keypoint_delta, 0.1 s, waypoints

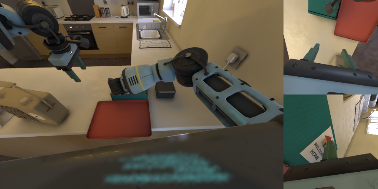R -64 427 486, 25 56 79, -1 -82 58, 0. L -284 264 361, -1 98 18, 1 18 -98, 69. Base. Head -8 49. Camera 525, 0 75 66, 100 0 0

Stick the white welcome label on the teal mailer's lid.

R500513524500499500500499501 L500500499500501497500498505 B500500500 E501500
